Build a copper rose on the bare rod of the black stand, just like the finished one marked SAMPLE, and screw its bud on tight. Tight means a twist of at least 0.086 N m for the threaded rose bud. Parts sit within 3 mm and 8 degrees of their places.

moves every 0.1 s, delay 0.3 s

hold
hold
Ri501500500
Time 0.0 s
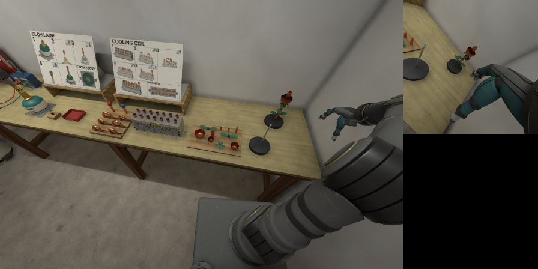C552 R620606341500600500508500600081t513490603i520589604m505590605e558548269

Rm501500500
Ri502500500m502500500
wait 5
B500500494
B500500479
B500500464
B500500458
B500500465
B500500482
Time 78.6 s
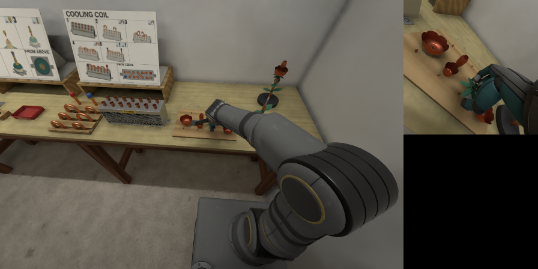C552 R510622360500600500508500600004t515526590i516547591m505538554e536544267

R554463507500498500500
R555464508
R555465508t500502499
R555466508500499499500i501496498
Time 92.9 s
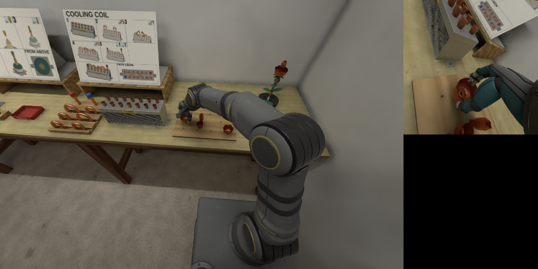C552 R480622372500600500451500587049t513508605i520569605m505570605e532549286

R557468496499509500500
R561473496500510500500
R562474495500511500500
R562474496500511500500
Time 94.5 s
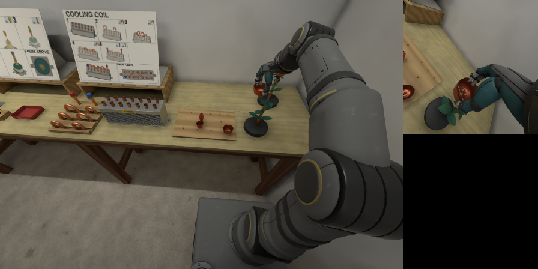C552 R554579367500600499495501600049t513508605i520569605m505570605e541544266

hold
hold
hold
hold
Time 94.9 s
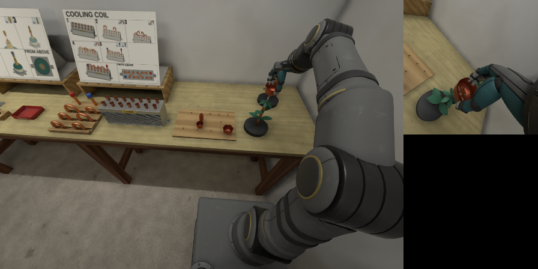C552 R562578366500600499502501600049t513508605i520569605m505570605e542544266

hold
hold
R499500501
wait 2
R501500500
hold
R501503500
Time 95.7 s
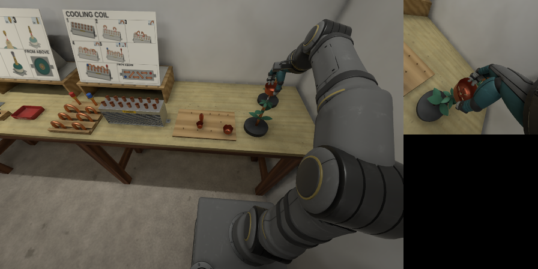C552 R562578366500600500502500600049t513508605i520569605m505570605e542544266

R502508500500499500500
R502510501500498500500
R502509501
R501506501
hold
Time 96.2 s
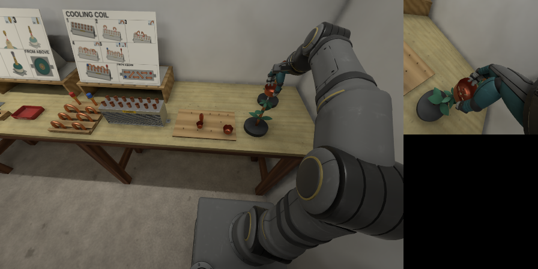C552 R562579366500600500502500600049t513508605i520569605m505570605e542544266

R500503500
R500503500
R500503500
hold
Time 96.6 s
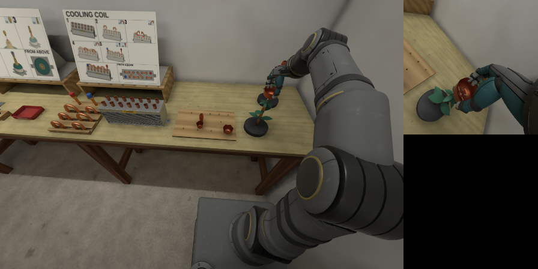C552 R562582366500600500501500600049t513508605i520569605m505570605e542544266

hold
hold
R501506500
R501512500501500501500
R501514501
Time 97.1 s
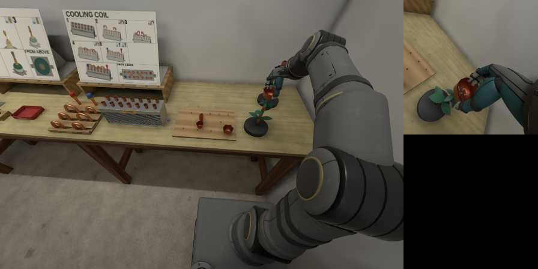C552 R562583366500600500501500600049t513508605i520569605m505570605e542544266

R501512500
hold
hold
hold
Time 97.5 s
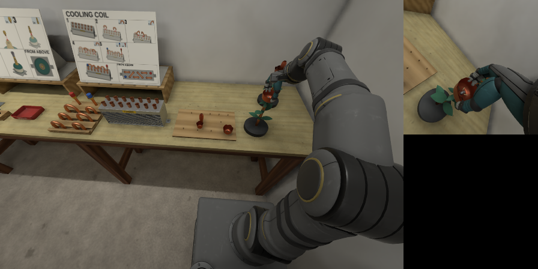C552 R562586366499600501501499600049t513508605i520569605m505570605e541544265

hold
Rt501507500i499496500m500496500
Rt499500500i500499500m500499500
Rt500499500i500501500m500501500
Rt500499500i500502500m500502500
Rt500498500i500502500m500502500
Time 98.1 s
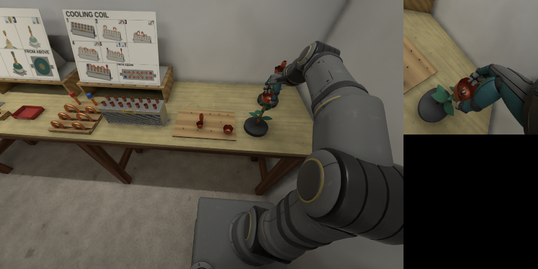C552 R562588366499600501501499600049t513508605i520569605m505570605e541544265

R500500501t500498500i500503500m500503500
Rt500495500i500505500m500505500
Rt500497500
hold
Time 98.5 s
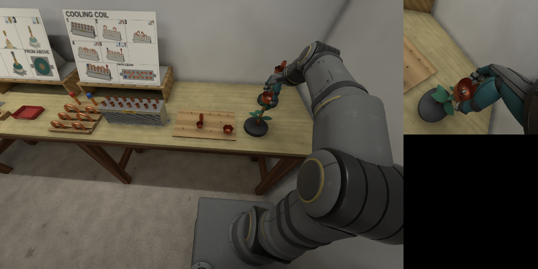C552 R562588366499600501501499600054t513506605i520572605m505572606e541544265

hold
hold
hold
R500486500
R495474499t500502500i500497500m500497500
